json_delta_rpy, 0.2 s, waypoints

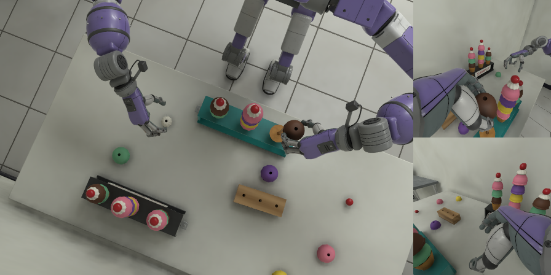R 522 -201 944, -19 54 -82, 94 34 0, 66, tips 15 7 124, 24 87 126, 6 87 125, -10 40 66. L 440 167 1052, -29 -50 -82, -87 49 0, 50, tips 15 -13 124, 24 -77 125, 7 -79 125, -10 -42 56. Base. Camera 695 16 2256, -12 -5 -99, -37 93 0

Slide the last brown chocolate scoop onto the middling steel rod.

{"right": {"thumb": {"thumb_x": 0.8, "thumb_y": 0.0, "thumb_z": -0.1}, "index": {"index_x": -0.1, "index_y": 0.4, "index_z": -0.1}, "middle": {"middle_x": 0.0, "middle_y": 0.2, "middle_z": 0.0}, "ring": {"ring_x": 0.0, "ring_y": 0.0, "ring_z": -0.5}}, "left": {"position": {"x": -9.5, "y": -17.5, "z": -3.8}, "rotation": {"roll": -0.1, "pitch": 0.0, "yaw": 0.0}, "grip": 0.37, "thumb": {"thumb_x": 0.3, "thumb_y": -11.9, "thumb_z": -1.1}, "index": {"index_x": -0.3, "index_y": 5.0, "index_z": -0.7}, "middle": {"middle_x": -0.1, "middle_y": 6.2, "middle_z": -1.2}, "ring": {"ring_x": 0.0, "ring_y": 0.0, "ring_z": -0.1}}, "base": {"forward": 0.1, "left": 0.1, "turn_left": 0.0}}
